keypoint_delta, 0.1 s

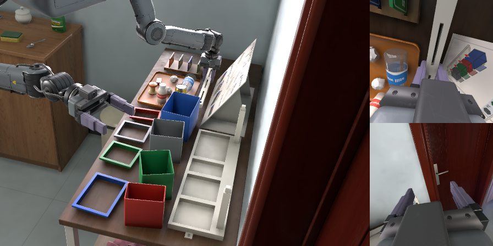R -122 602 816, 83 4 -56, -56 0 -83, 94. L 200 966 1688, 0 100 0, 98 0 -22, 28. Base. Camera 1797, 5 59 80, 100 -9 0

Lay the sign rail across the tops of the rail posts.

L500496500473501506527501494
